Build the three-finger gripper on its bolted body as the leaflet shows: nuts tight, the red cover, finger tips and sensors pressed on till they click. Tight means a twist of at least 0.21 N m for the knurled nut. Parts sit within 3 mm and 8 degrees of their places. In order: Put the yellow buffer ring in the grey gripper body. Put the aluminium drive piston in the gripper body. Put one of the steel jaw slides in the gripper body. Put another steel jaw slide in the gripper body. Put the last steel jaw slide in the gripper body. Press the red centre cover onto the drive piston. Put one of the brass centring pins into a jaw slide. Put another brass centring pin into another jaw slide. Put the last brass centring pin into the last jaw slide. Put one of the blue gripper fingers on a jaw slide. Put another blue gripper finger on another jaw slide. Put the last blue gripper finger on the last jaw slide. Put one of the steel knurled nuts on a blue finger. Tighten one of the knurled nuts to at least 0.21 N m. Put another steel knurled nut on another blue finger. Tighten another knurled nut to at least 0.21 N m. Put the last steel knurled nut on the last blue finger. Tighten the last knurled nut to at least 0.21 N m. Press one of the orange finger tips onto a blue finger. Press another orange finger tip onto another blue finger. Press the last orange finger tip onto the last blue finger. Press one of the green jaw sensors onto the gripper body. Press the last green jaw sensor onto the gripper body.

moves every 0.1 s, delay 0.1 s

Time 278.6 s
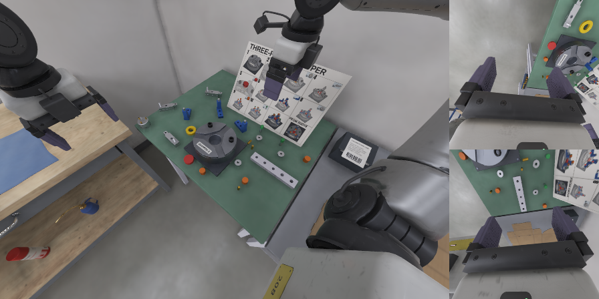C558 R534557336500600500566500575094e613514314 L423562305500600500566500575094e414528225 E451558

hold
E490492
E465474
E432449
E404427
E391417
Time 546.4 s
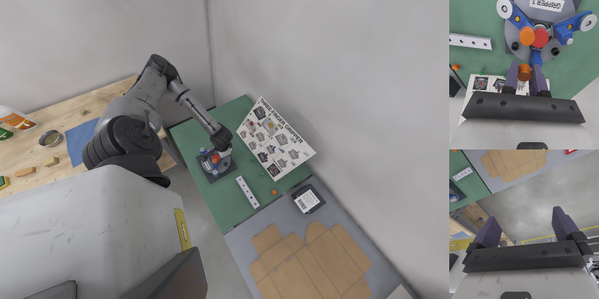C565 R573556155500600500536500407094e517514096 L495682329500600499450501587023e436593368 E570566

L497512520501497500500
L499508509
L500502502500499500500
hold
hold
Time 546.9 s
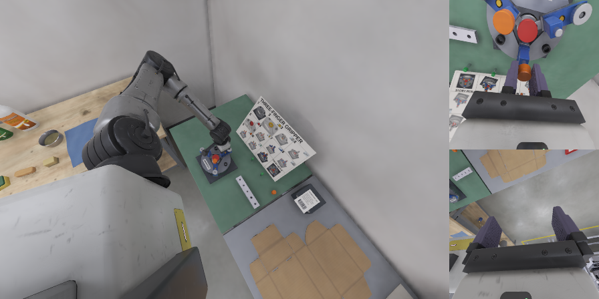C565 R573556155500600500536500407094e517514096 L494685335500600500447500585023e435593369 E570566

L500503500
L501507500
L501508500
L501508500
L500508500
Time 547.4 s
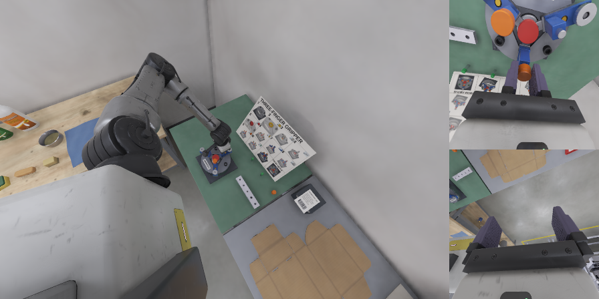C565 R573556155500600500536500407094e517514096 L494688335500600500447500585023e436595368 E570566

L500508500
L500508500
L500509500
L500509500
hold
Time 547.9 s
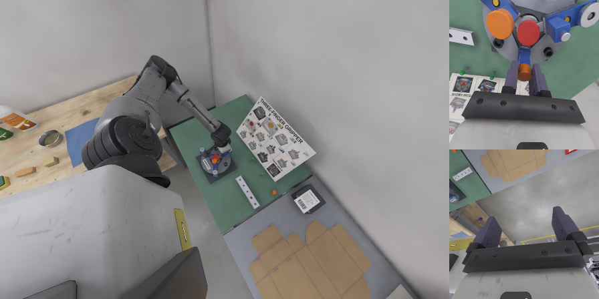C565 R573557155500600500536500407094e517514096 L494691335500600500447500585023e437596368 E570566

hold
L500502500
L500499500
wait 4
L500499500500500500510
hold
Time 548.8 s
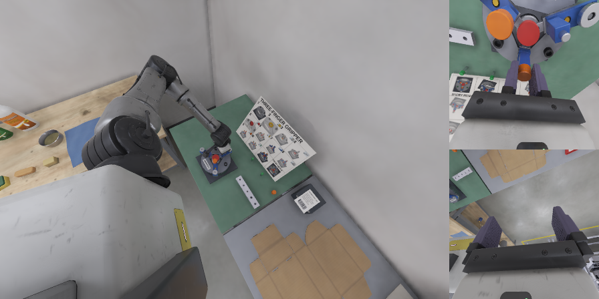C565 R573556155500600500536500407094e517514096 L494691335500600500447500585023e437596368 E570566

hold
hold
hold
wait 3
L501488499500500500504
L505478496500499500500
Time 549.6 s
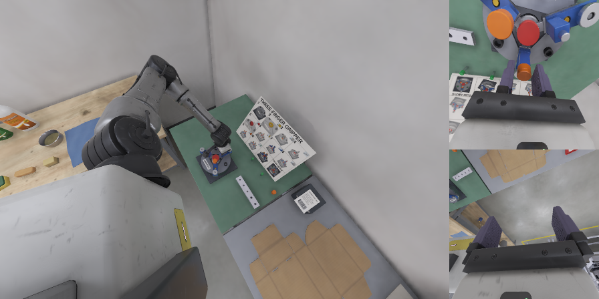C565 R573556155500600500536500407094e517514096 L494690335500600500447500585033e437596368 E570566

L519480488500495500500
L533489478500492500500
L542499471500490500500
L543507470500489500500
L543512470500488500500
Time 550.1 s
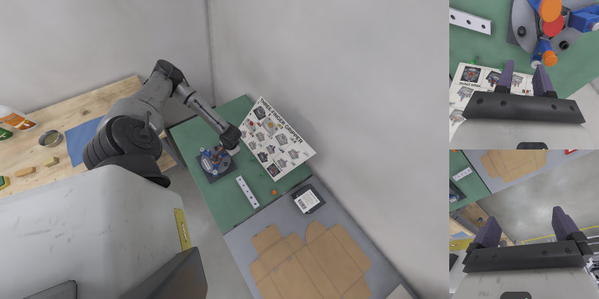C565 R573556155500600500536500407094e517514096 L507683326500600500438500578037e445602366 E570566

L543515470500488500500
L543516471500489500500
L543518471500489500500
L542520471500489500500
L541520471500490499500
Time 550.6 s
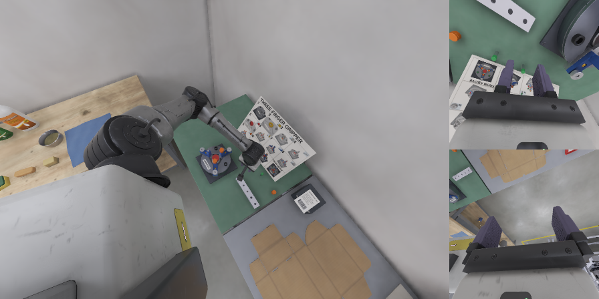C565 R573556155500600500536500407094e517514096 L531691311500600500422500563037e467620354 E570566

L541521472501490499500
L540522473501489500500
L540524472500489500500
L540525473500490499500
L538525474500491499500
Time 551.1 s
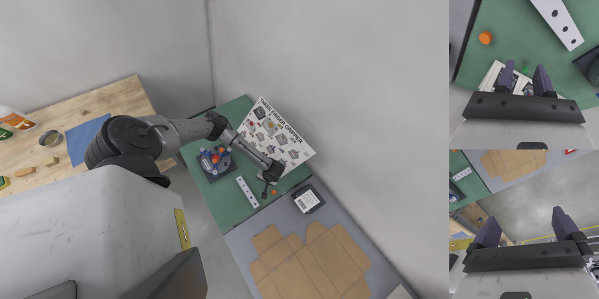C565 R573556155500600500536500407094e517514096 L554704295499600500411499546037e487632335 E570566

L534524477500491499500
L526521483500493499500
L517517489500495500500
L508509495
hold
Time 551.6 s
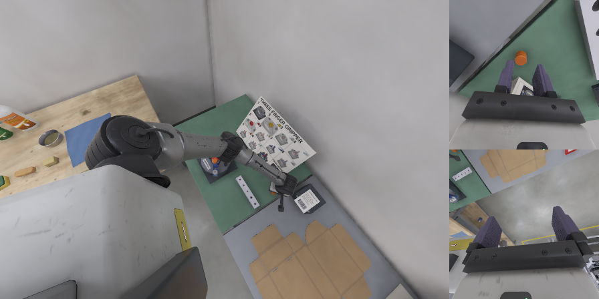C565 R573556155500600500536500407094e517514096 L571716284499600500405499531037e503636313 E570566

L500500501
hold
L500502501
L500508501501500499500
L501515502
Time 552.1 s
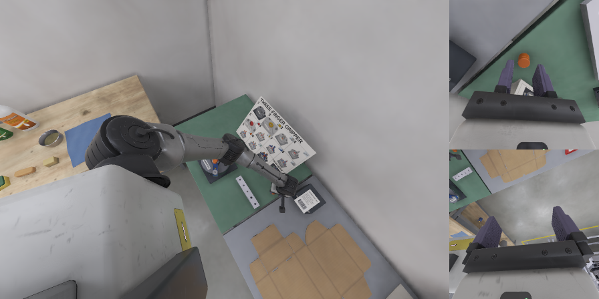C565 R573556155500600500536500407094e517514096 L571717284500600500405500532037e503636313 E570566

L501519500
L500518500
L499513500
L500508500
hold
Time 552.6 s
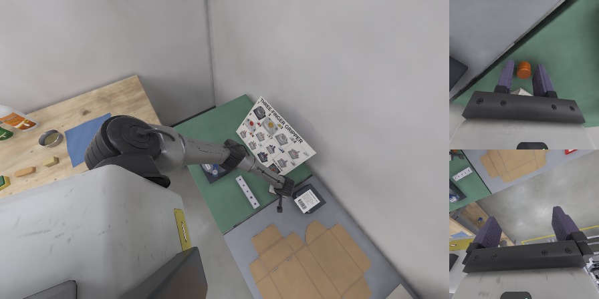C565 R573556155500600500536500407094e517514096 L571726284500600501405500532037e505638306 E570566

L500501500
hold
hold
L500500500500500500473
hold
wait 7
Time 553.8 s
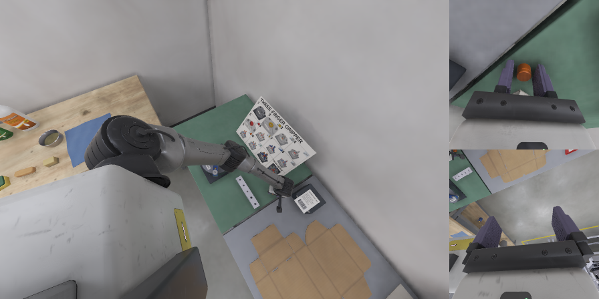C565 R573556155500600500536500407094e517514096 L571726284500600501405500532033e505638306 E570566

hold
hold
hold
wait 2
L498489501
L494478503500499500500
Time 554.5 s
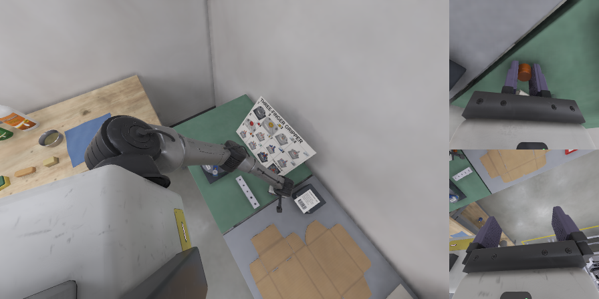C565 R573556155500600500536500407094e517514096 L571726284500600501405500532022e505638306 E570566

L484472510500497500500
L474470515499496500500
L466470519499495500500e469494545
L462472521500494501500
L460474522500494501500
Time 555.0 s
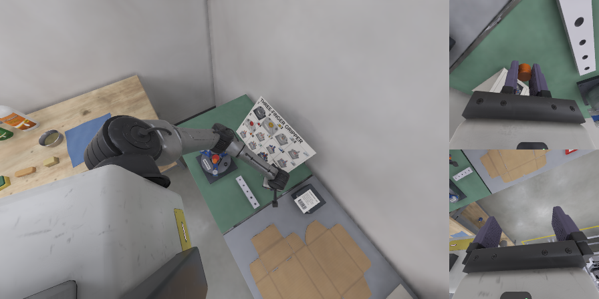C565 R573556155500600500536500407094e517514096 L556708292501600500403501524022e489635329 E570566

L459476522500493501500
L458478523500493500500
L458479524500494500500
L457480524500493501500
L457481524500493501500
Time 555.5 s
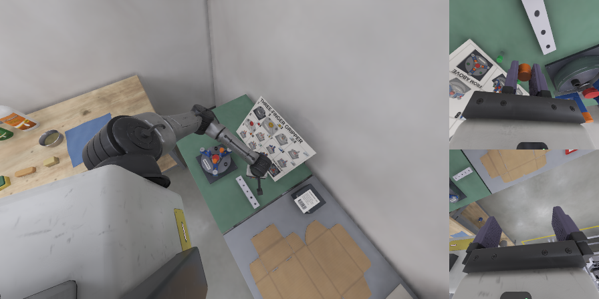C565 R573557155500600500536500407094e517514096 L533696304501600501401501511022e467629347 E570566

L456482524499493500500
L456483524499493500500
L456485524500493501500
L457486524500493501500
L456486524500493500500
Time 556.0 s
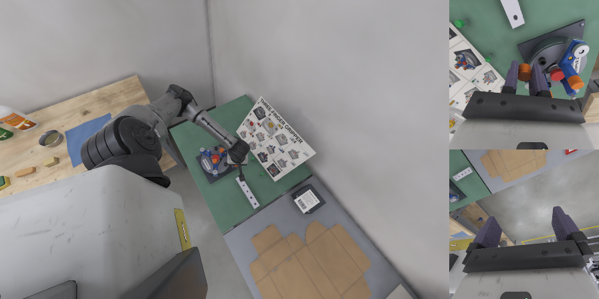C565 R573557155500600500536500407094e517514096 L511688316501600500400501499022e449618358 E570566

L455488524500493500500
L455490524500493500500
L456492525500493500500
L457497524500493501500
L461502522500494501500
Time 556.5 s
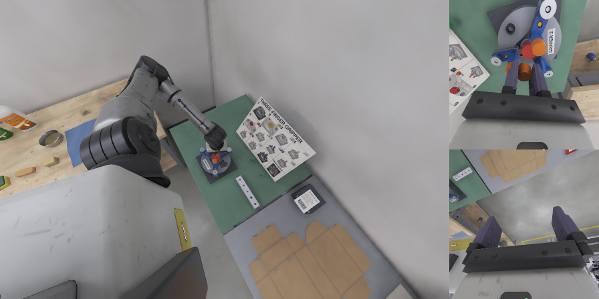C565 R573557155500600500536500407094e517514096 L487682329501600501401501486022e429596366 E570566

L472508516500496500500
L483513509500497500500
L493510503
hold
hold
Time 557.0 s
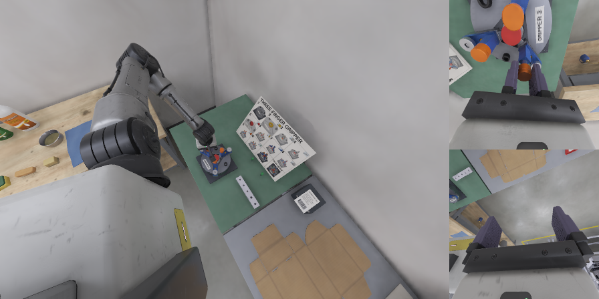C565 R573557155500600500536500407094e517514096 L476686335500600501402500480022e424586367 E570566

L500500500
hold
L499502499
L499504499499500500500
L500506499
L500507500
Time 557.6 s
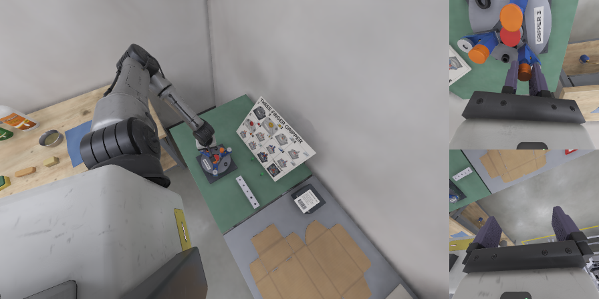C565 R573557155500600500536500407094e517514096 L475687334500600500402500480022e424587367 E570566

L500508500
L500508500
L500508500
L500509500
L500509500
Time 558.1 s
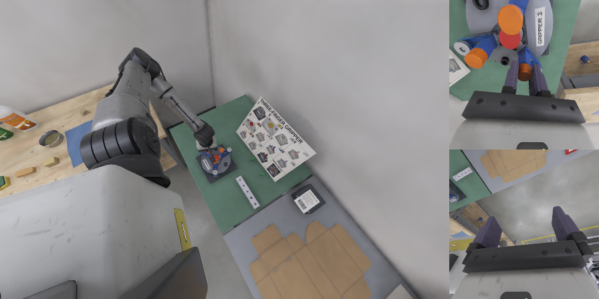C565 R573557155500600500536500407094e517514096 L475691334500600499402500480022e424590367 E570566

hold
hold
L500502500
L500499500
hold
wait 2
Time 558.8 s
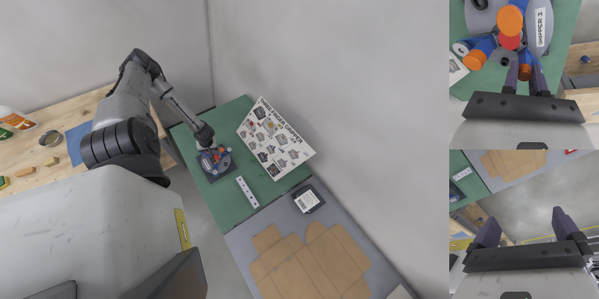C565 R573557155500600500536500407094e517514096 L475691334500600500402500480022e424590367 E570566

hold
L500499500500500500510
hold
hold
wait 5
L501489500
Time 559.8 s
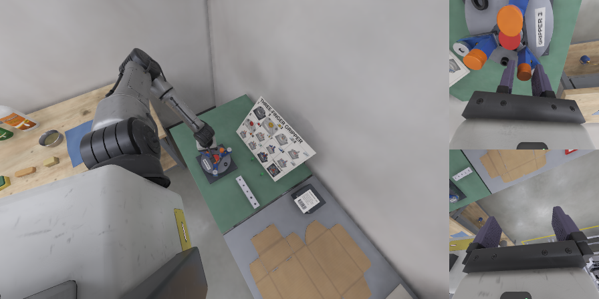C565 R573557155500600500536500407094e517514096 L475691334500600500402500480032e424590367 E570566

L504478500500499500500
L516474500500497500500
L530476499500496500500
L541486498500495500500
L547497499500493500500
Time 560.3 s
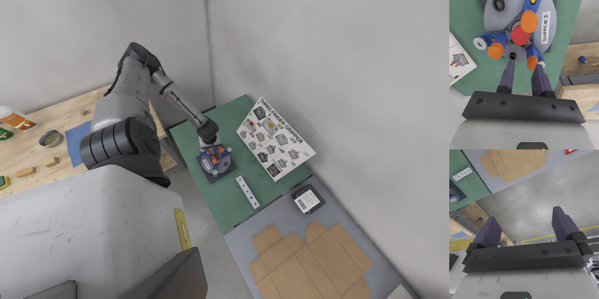C565 R573557155500600500536500407094e517514096 L485680334500600500403500475032e427589368 E570566

L549506499500492500500
L549511498500493500500
L548515498500493500500
L547518499500493500500
L545521499500493500500
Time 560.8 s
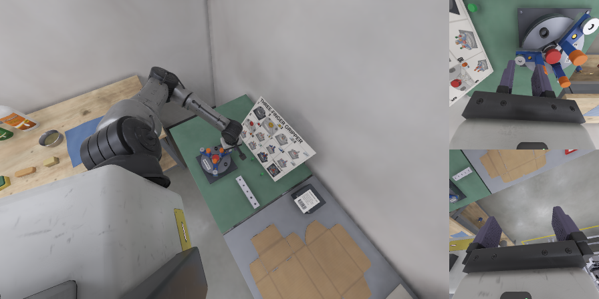C565 R573557155500600500536500407094e517514096 L511685334500600499408500462032e443610362 E570566

L544523499500493499500
L542526499501494499500
L540529499501494500500
L535531499500495500500
L529532500500496499500
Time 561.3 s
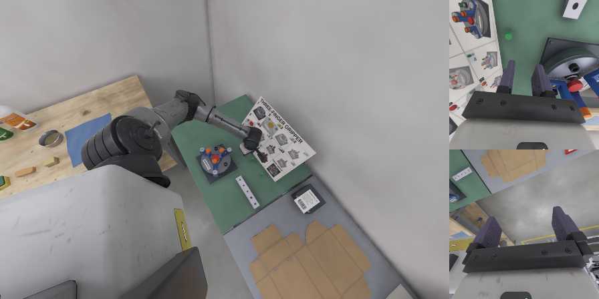C565 R573557155500600500536500407094e517514096 L533697334500600500412499452032e459623354 E570566

L518529500501497499500
L510523500
L503513501
L500504501
hold
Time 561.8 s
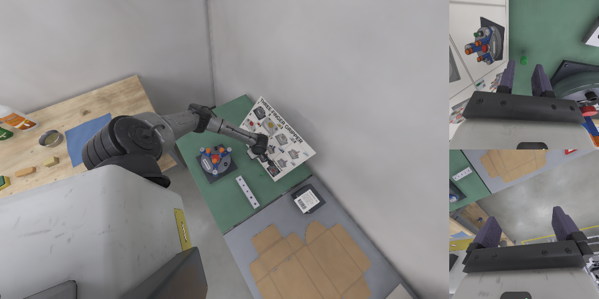C565 R573557155500600500536500407094e517514096 L542710334500600500415500448032e469630346 E570566

hold
L500507500500499500495
L500514500
L500517499
L499516500
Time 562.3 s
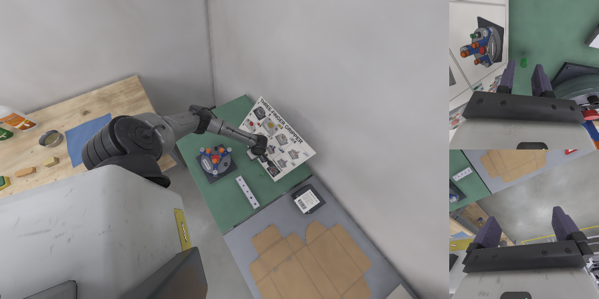C565 R573557155500600500536500407094e517514096 L542714334500600500415500447032e470631344 E570566

L500512500
L500508500
hold
hold
hold
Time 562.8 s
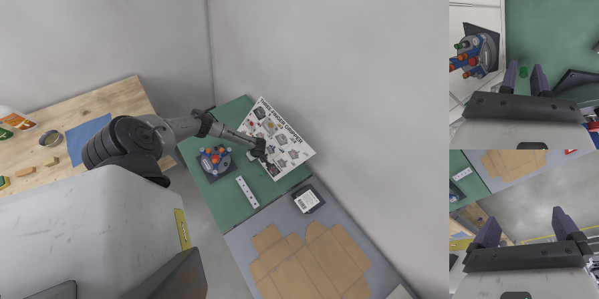C565 R573557155500600500536500407094e517514096 L542719334500600500415500447027e471633341 E570566

hold
hold
L500500500500500501472
hold
hold
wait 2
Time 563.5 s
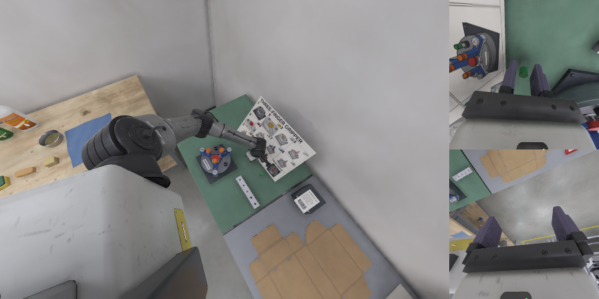C565 R573557155500600500536500407094e517514096 L542719334499600500415499447026e471633341 E570566

hold
hold
hold
hold
hold
L496490499500499500500
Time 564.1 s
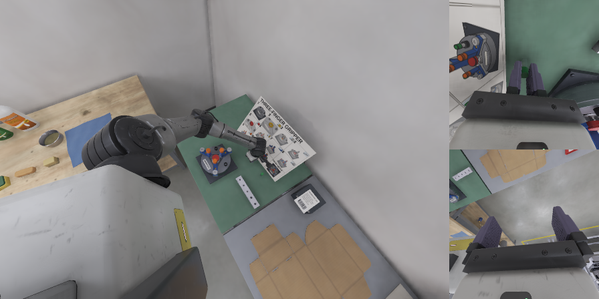C565 R573557155500600500536500407094e517514096 L542719334499600500415500447013e471633341 E570566

L491479498500497500500e487490515
L481472496500493500500
L472469492500490500500
L463471489500487500500
L459473488499486500500
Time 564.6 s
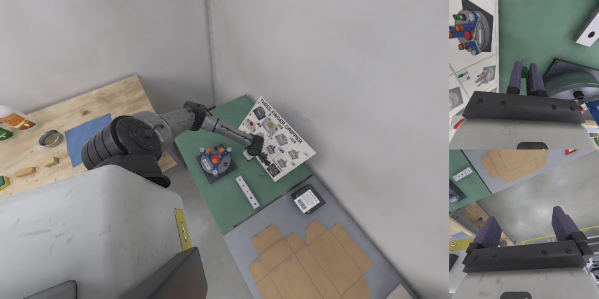C565 R573557155500600500536500407094e517514096 L532706331500600501422501437013e457627350 E570566

L456476487499485500500
L455480487500484501500
L455486487500484501500
L458491487499485501500
L466498490499488500500
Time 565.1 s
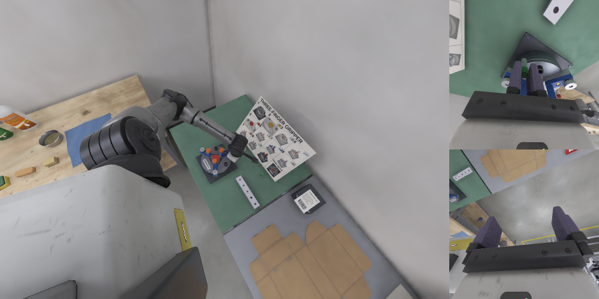C565 R573556155500600500536500407094e517514096 L511696324500600501441501419013e441620355 E570566

L476503493500491500500
L488503496
L496501499
hold
hold
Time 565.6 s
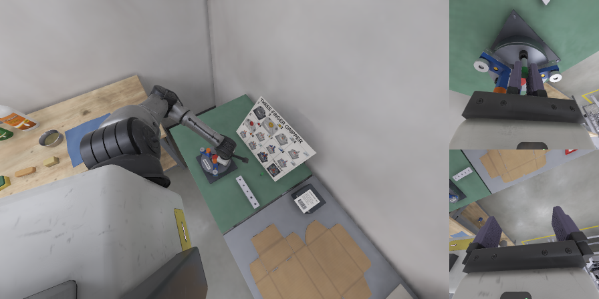C565 R573556155500600500536500407094e517514096 L500695321500600500453500412013e434617356 E570566

L500504500
L500507501
L500509500
L500509500
L500509500
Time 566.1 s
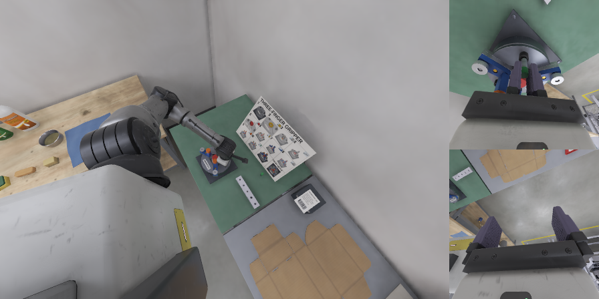C565 R573557155500600500536500407094e517514096 L500698321500600500453500412013e434619355 E570566

L500510500
L500510500
L500509500
L499508500
L499509500
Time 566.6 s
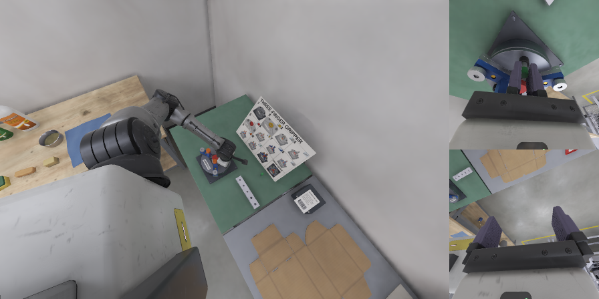C565 R573557155500600500536500407094e517514096 L500702321500600500453500412013e434621354 E570566

hold
hold
L499504500
L499500500
L499499500
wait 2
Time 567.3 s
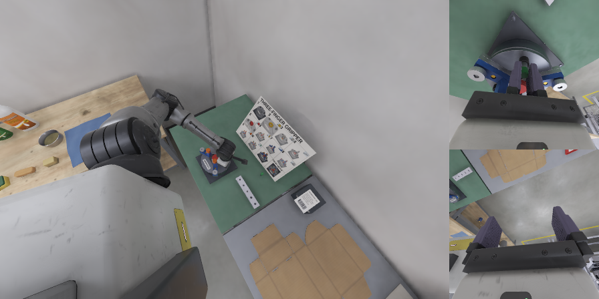C565 R573556155500600500536500407094e517514096 L500702321500600500453500412013e434620354 E570566

hold
L499499500500500500510
hold
hold
hold
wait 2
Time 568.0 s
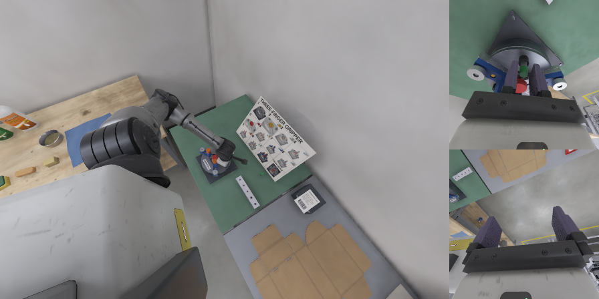C565 R573556155500600500536500407094e517514096 L500701321500600500453500412023e434620354 E570566

hold
hold
L503489499500499500505
L507479498500497500500
L521482496500490500500
L536492493500483501500
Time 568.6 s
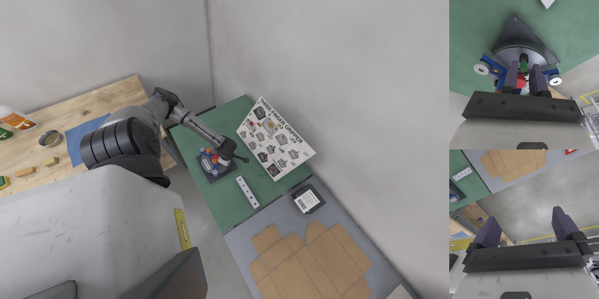C565 R573557155500600500536500407094e517514096 L502696320500600500456500410027e434619355 E570566

L546501489500480501500
L548508489500479500500
L547512490500478500500
L547514490500479500500
L547516490501479499500
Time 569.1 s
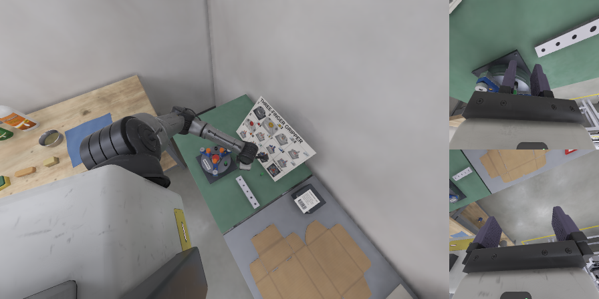C565 R573556155500600500536500407094e517514096 L530700315499600499498499400028e455636342 E570566

L546518490501479499500
L543519490500480500500
L540518492500482500500
L531515493500486499500
L521512496501490499500
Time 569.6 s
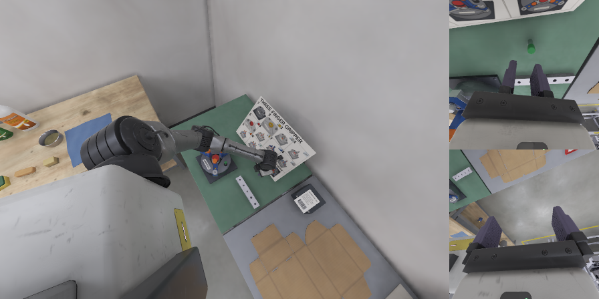C565 R573556155500600500536500407094e517514096 L552709310499600499533500406028e475643326 E570566

L510507499
L504502500
L500501500500500500500
hold
L500501500
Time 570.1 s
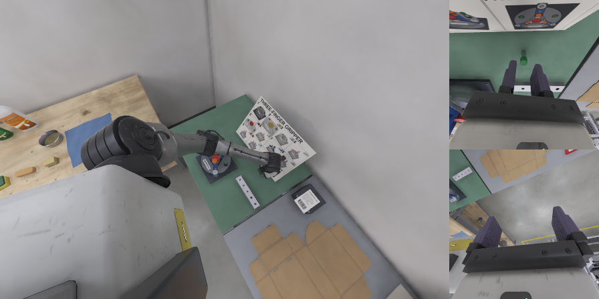C565 R573557155500600500536500407094e517514096 L555711310500600500537500407028e478644324 E570566

L499506501
L499512501
L499515500
L500515500
L500512500
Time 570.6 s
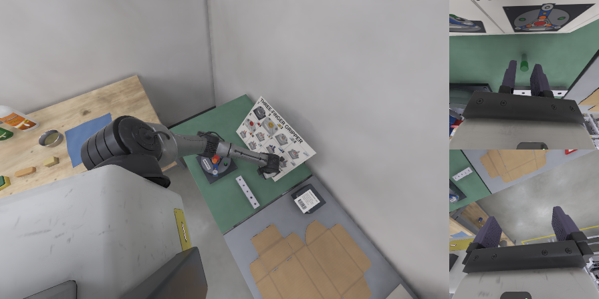C565 R573556155500600500536500407094e517514096 L555716310500600500537500407028e478645322 E570566

L500507500
L500503500
hold
hold
L500500500500500500472
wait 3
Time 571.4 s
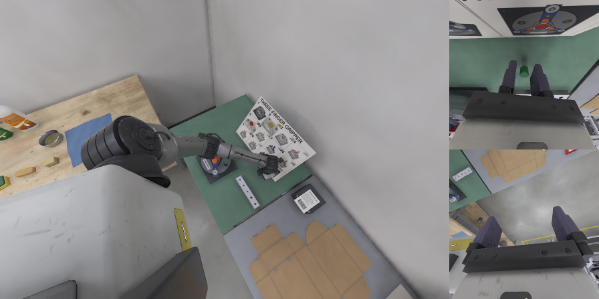C565 R573557155500600500536500407094e517514096 L555719310500600500537500407028e479645321 E570566

hold
hold
hold
hold
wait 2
L498490501500499500500e496497508
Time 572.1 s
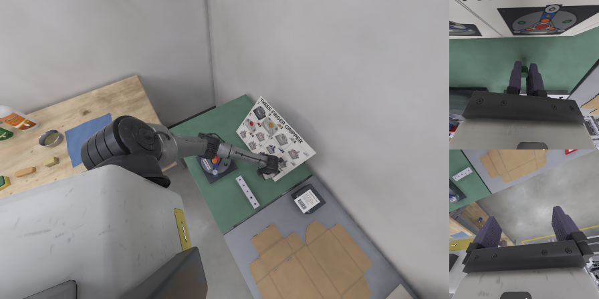C565 R573557155500600500536500407094e517514096 L555719310500600500537500407013e479645321 E570566

L495478502500497500500
L490468506500495500500
L484464509500492500500
L478462512500489500500
L473462514500487500500
